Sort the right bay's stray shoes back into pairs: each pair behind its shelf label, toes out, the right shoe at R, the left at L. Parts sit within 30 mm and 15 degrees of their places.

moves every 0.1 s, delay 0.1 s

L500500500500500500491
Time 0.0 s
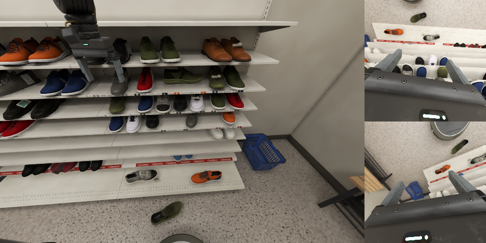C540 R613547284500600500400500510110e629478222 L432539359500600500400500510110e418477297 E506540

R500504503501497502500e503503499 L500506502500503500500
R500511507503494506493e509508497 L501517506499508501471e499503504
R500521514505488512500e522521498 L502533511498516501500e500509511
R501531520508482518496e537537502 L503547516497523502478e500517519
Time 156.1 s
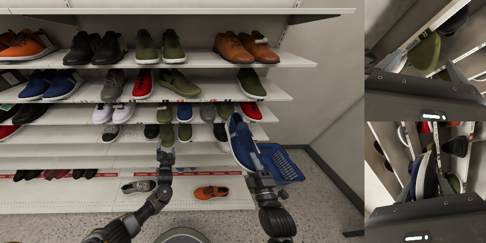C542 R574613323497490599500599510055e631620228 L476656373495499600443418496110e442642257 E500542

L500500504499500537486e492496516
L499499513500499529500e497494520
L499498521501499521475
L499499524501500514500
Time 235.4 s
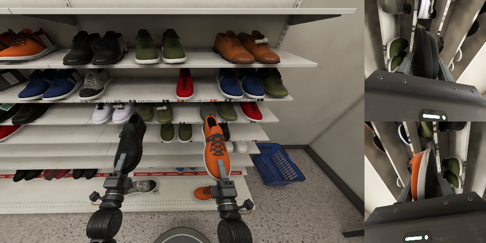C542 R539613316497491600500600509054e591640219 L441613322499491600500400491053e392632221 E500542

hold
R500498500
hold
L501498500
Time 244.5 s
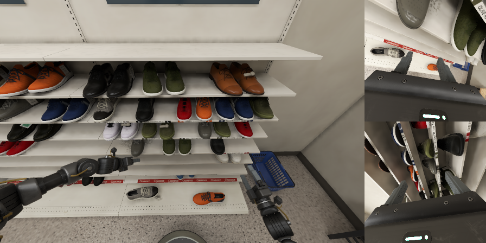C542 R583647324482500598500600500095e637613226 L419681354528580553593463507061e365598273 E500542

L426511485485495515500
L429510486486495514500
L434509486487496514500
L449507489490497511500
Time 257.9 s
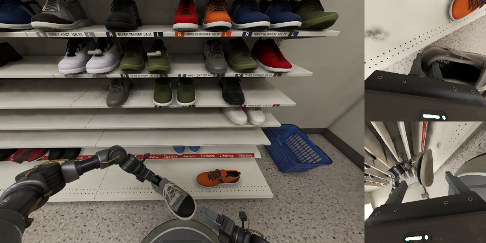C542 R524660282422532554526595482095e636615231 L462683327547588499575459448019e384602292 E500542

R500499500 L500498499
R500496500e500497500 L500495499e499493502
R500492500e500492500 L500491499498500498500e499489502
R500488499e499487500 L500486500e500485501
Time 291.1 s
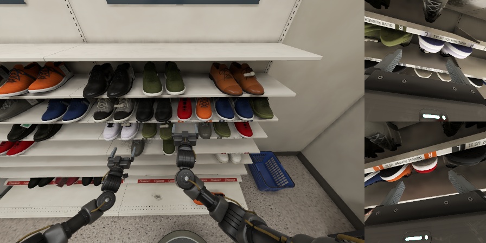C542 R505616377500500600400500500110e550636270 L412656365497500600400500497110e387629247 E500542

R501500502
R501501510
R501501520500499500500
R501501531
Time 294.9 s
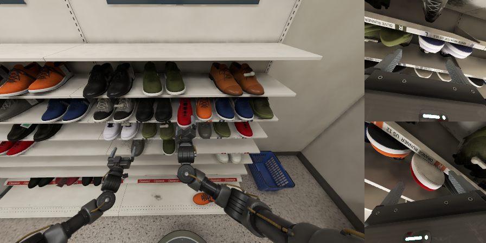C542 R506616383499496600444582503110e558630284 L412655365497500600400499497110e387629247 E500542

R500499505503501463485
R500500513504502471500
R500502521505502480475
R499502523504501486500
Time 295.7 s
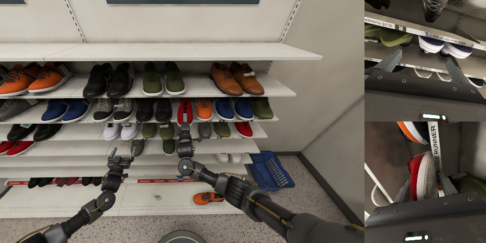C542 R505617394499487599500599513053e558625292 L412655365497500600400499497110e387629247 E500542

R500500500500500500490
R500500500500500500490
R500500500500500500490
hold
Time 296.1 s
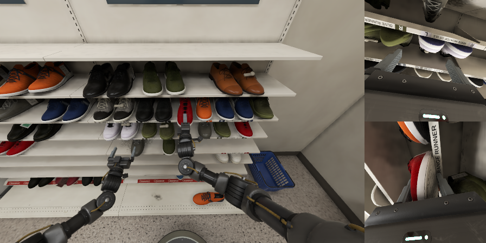C542 R505617394499487599500599513053e558625292 L412655365497500600400499497110e387629247 E500542

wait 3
R501499488e506502498
R501497475
R500497457
R499497445e507521469
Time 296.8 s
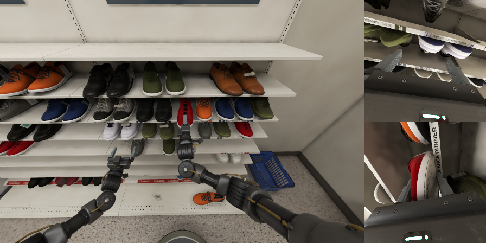C542 R506617389499487599500599513053e560626290 L412656365497500600400499497110e387629246 E500542

R500498438e501528452
R501498437e497530440
R501498436e494527435
R501498436e494522435
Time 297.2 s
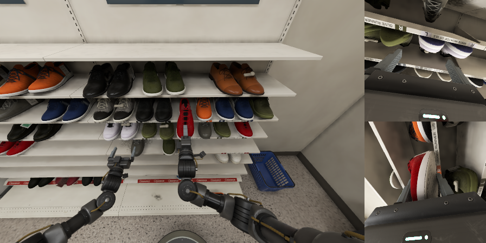C542 R506616362499488599500599512053e560639266 L412655365497500600400499497110e387629247 E500542

R501497437e495516436
R501496437e496511436
R501496438e499507441
R502497440
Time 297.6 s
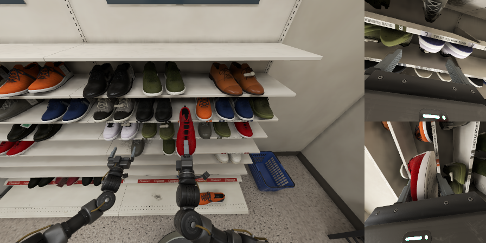C542 R506616336499488599500599512053e559644240 L412655365497500600400499497110e387629247 E500542

R507500451e509501450
R516503465e518499457
R532508480
R545513491
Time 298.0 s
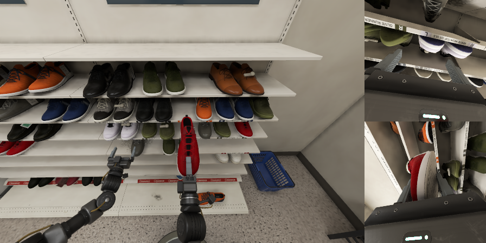C542 R509616319499488599500599512053e562644226 L412655366497500600400499497110e387629247 E500542

R554516499
R559518501
R561518501e567486500
R561518500e565482501
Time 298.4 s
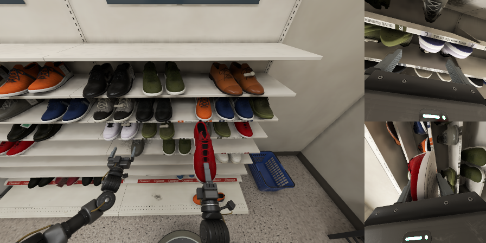C542 R530623317498488599500599512053e584642221 L412655365497500600400499497110e386629246 E500542

R561518501
R560519501501500500500
R559519501
R560519501
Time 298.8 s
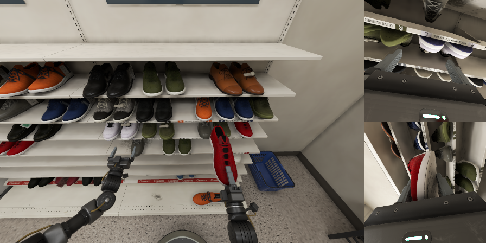C542 R555631318498488599500599512053e610633221 L412655365497500600400499497110e386629246 E500542

R561518501
R561518500e537471502
R560518500
R559519501501500500500
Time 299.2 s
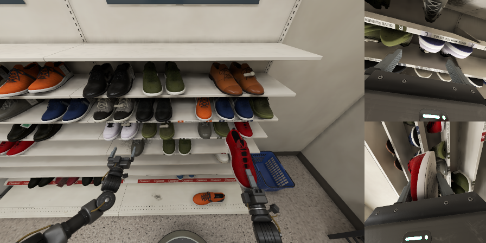C542 R583640318498488599500599512053e631618221 L412655365497500600400499497110e387629247 E500542

R559518501
R559518501
R558518501
R555516501
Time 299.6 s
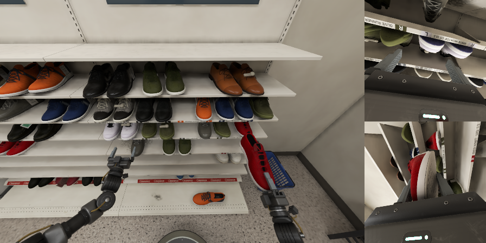C542 R604647319497487599500599513053e638612221 L412656365497500600400499497110e387629247 E500542

R544513500
R530509500
R514504500
hold
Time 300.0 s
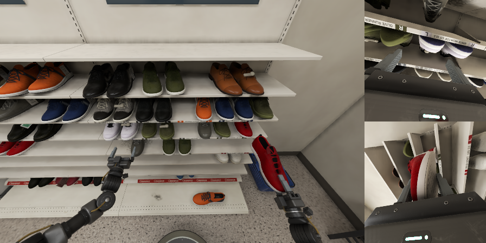C542 R623653319497487599500599513053e640609221 L412655365497500600400499497110e386629246 E500542

hold
R499499500502500500500
hold
hold
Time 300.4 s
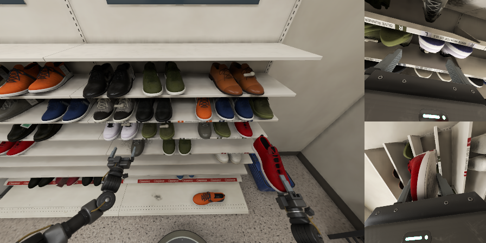C542 R624653319498487599500599513053e639610221 L412656365497500600400499497110e387629247 E500542

hold
hold
hold
R499498500
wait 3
R500500499e501501503 L500501500
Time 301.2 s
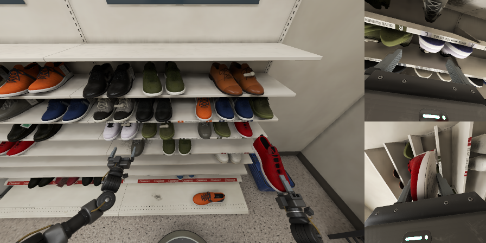C542 R624653319498487599500599513053e639610221 L412656365497500600400499497110e387629247 E500542

R500504499e501505503 L500506500e500506501
R500511500e500513502 L500512500e500513501
R499518501e499520500 L500519500e500519500
R499523500e497525500 L500524500e502523500
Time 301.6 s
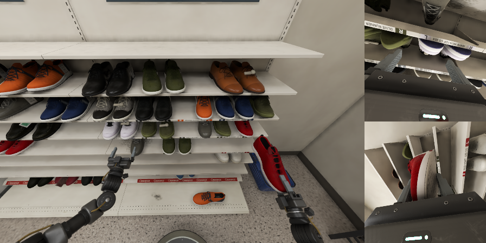C542 R624653319498487599500599513053e640610222 L412656366497500600400499497110e387629247 E500542

R500526500e496527499 L500527500e503524500
R500525500e496526500 L499526499e502524500
R500523500e498524500 L500524499e501523500
R500520500e499522500 L500522500e500522500
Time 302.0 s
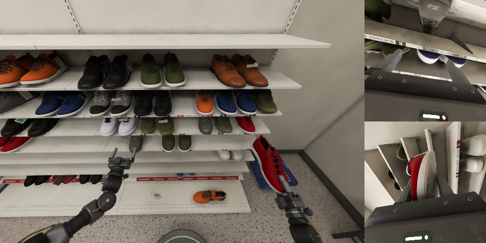C542 R624655319498487599500599513053e639610222 L412657365497500600400499497110e387629247 E500542

R500521499e499523499 L500522500e500522501
R499521500e499523499 L499521500e500522500
R499520500e499523500 L500521500e500522500
R500519500e500522500 L500521500e500522500
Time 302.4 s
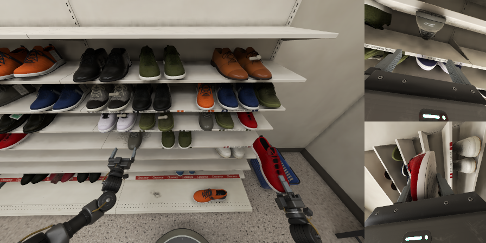C542 R624655319498487599500599513053e639610222 L412657366497500600400499497110e387629247 E500542

R500520500e500522500 L500521500e500522501
R500520500e500522500 L499521499e499521500
R500521500e499523500 L500522499e500522500
R500520500e500522500 L500521500e500522500
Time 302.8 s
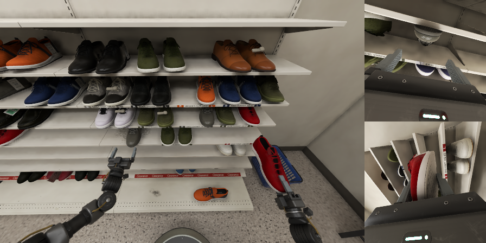C542 R624654319498487599500599513053e639611222 L412657365497500600400499497110e387630247 E500542

R499517500e502520499 L500518500e498521500
R499511500e503514499 L500512500e497516500
R500504499502500500500 Le498508500
hold
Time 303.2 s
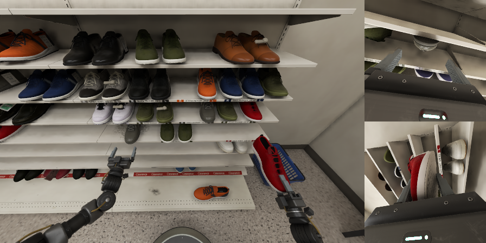C542 R624652319498487599500599513053e640609222 L412655365497500600400499497110e386629247 E500542

hold
hold
hold
R499500513
R498500527
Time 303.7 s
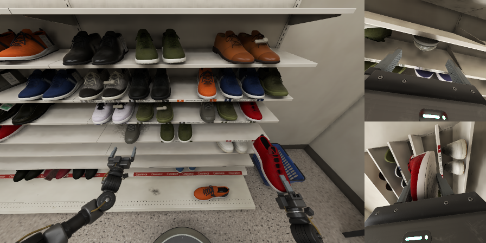C542 R624653319498486599500599514053e639610223 L412655365497500600400499497110e387629247 E500542

R499500539501501500500
R499501544
R499503548
R498505550
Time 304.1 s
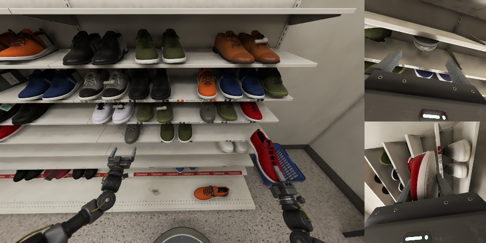C542 R623653333499486599500599514053e637614230 L412655365497500600400499497110e387629247 E500542

R499506554
R499506558
R499504561
R498502562
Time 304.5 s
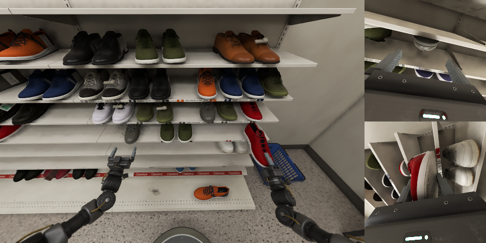C542 R623656356498486599500599514053e630620244 L412655365497500600400499497110e387629247 E500542

R499500559
R499500552
R499499540
R498500529499500500540
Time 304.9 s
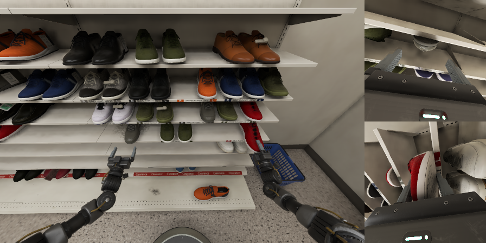C542 R622657382498486599500599514053e616624267 L412656365497500600400499497110e387629247 E500542

R499500514499500500540
R499500505500500500540
R500504501500500500540 L500500500
R500503502500500500527
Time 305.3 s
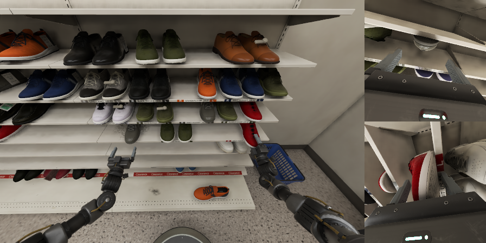C541 R622656388498487599500599513083e615624271 L412655366497500600400499497110e387629247 E500542

hold
hold
hold
R501500501
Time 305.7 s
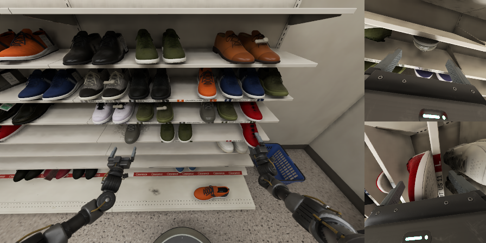C542 R622657388498487599500599513110e614624271 L412655365497500600400499497110e387629247 E500542

R501500510498500500500
R500498520496500500500
R499497529494500500500
R499498532492500500500
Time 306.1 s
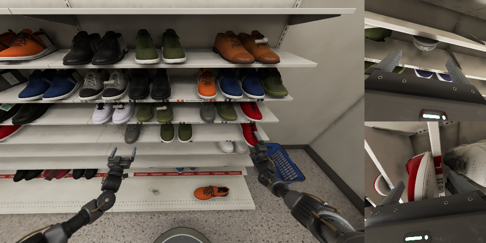C542 R622657391498489599500599511110e613622274 L412655366497500600400499497110e387629247 E500542

R499499530492500500500
R500499522494501500500
R500499502
R500500481498500500500
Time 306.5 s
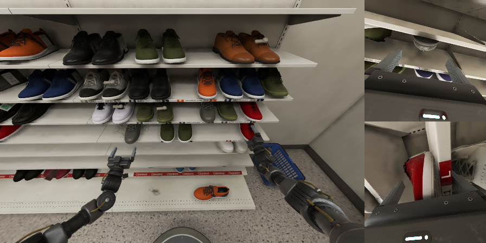C542 R622656403499499600500600501110e612618282 L412656365497500600400499497110e387629247 E500542

R501501459e536500459
R501500446e539497451
R501500441e535496450
R500499446e527495456
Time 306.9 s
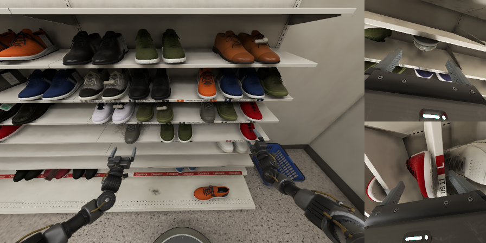C542 R622656389499501600500600499110e624618269 L412655366497500600400499497110e386629247 E500542

R500497460501500503500
R500494475501500507500
R499487489501500515500
R497480497500499522500
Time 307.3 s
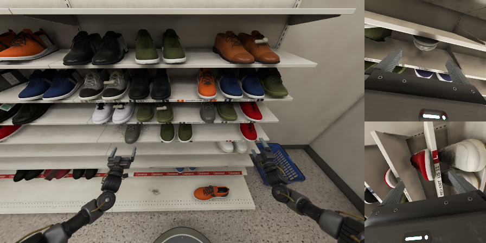C542 R622655372499501600495600499110e633615255 L412655366497500600400499497110e387629247 E500542

R496473500500499529500
R496471500500500533500
R496470500500500534500
R496470500499499535500
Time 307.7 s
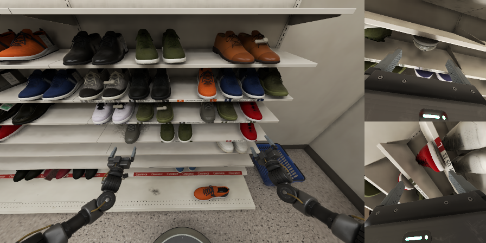C542 R620644371498500600453588499110e638611250 L412655366497500600400499497110e387629247 E500542

R496470500499499535500e512487495
R495470500499499535500
R496470500500500534500
R496469500500500534500
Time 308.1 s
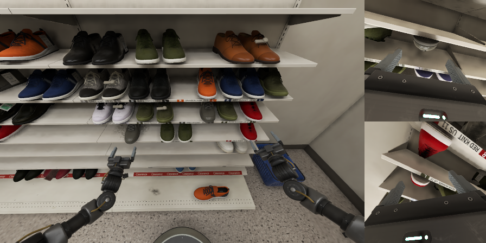C542 R619633371497501600420560497110e641607248 L412655366497500600400499497110e387629247 E500542

R496470500500499534500
R496473500499499531500
R497479500499500525500
R498485500500500517500
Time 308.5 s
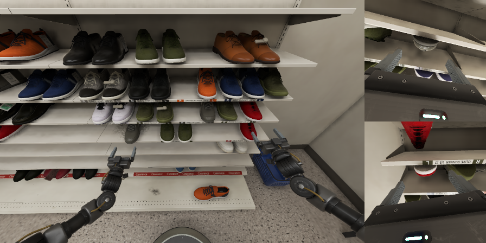C542 R617621371496500600401516496110e644604246 L412655366497500600400499497110e387629247 E500542

R499492500500500509500
R500497500
hold
hold
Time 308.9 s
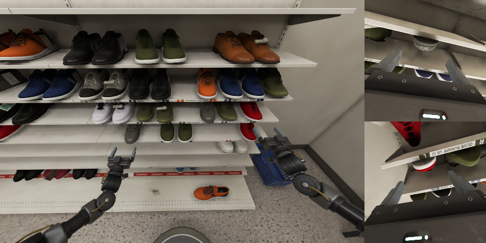C542 R617617371497500600400500497110e645603246 L412655365497500600400499497110e387629247 E500542

hold
hold
R500501500
hold
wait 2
